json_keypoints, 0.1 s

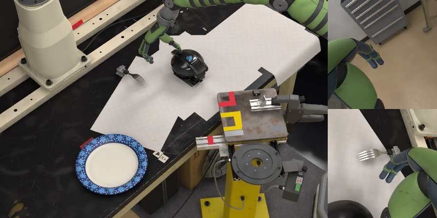R 413 -883 88, -21 17 -96, 75 -60 -27, 96, tips 15 -16 144, 23 95 144, 6 95 144. L 554 -39 352, 0 0 -100, -100 0 0, 118, tips 15 27 141, 23 -110 144, 6 -110 144. Camera 1355 166 1520, -41 -47 -78, -71 70 -5
{"right": {"points": [438.4, -903.0, 203.3, 369.4, -848.0, 103.3, 456.9, -918.3, 72.1], "thumb": [15.0, -16.4, 143.8], "index": [22.8, 95.3, 144.2], "middle": [6.1, 94.8, 143.7]}, "left": {"points": [554.4, -39.0, 471.7, 485.2, -38.7, 351.9, 623.3, -38.9, 351.6], "thumb": [15.1, 27.5, 140.9], "index": [23.2, -110.2, 143.8], "middle": [6.1, -110.3, 143.7]}}

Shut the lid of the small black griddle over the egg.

{"right": {"points": [447.1, -899.3, 233.0, 383.3, -865.6, 125.6, 462.2, -917.9, 105.8], "thumb": [15.0, -7.4, 143.8], "index": [22.8, 84.3, 144.2], "middle": [6.0, 83.8, 143.7]}, "left": {"points": [554.3, -39.0, 471.9, 485.2, -38.8, 351.9, 623.3, -39.0, 351.8]}}
